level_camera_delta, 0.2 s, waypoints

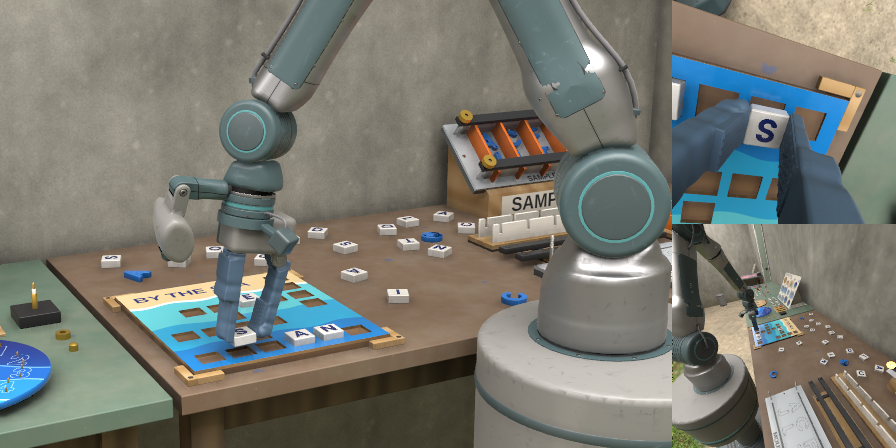R -129 485 1294, -15 98 -9, -87 -17 -46, 28. Base. Camera 528, 0 26 97, 100 0 0

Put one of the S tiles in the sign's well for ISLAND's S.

R499506499501500502472 B500500500
